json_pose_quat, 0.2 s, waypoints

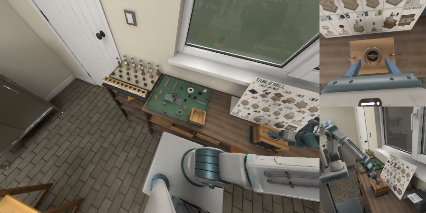R 385 -432 116, 34 -2 -94, -6 -100 0, 71. Base. Camera -14 174 754, 47 18 -87, 35 -94 0
{"arm": {"position": [0.385, -0.432, 0.116], "rotation": [0.004, 0.984, -0.027, 0.173], "gripper": 0.071}, "base": [0.000, 0.000, 0.000]}

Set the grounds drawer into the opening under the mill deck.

{"arm": {"position": [0.364, -0.411, 0.123], "rotation": [0.004, 0.986, -0.027, 0.164]}}
